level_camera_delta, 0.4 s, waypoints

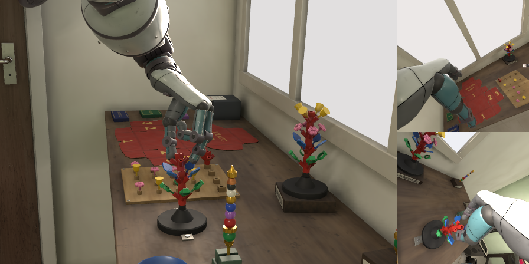R -23 313 949, -12 94 -32, 80 -10 -59, 20, tips 22 29 153, 23 84 154, 8 54 92. L -212 -74 1424, 0 100 0, -97 0 -24, 119, tips 22 14 152, 30 -130 154, 6 -130 154. Camera 463, 1 27 96, 100 -2 0

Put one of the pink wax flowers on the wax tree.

R499493500500500500499t500500500i500500500m500500500 L500500500
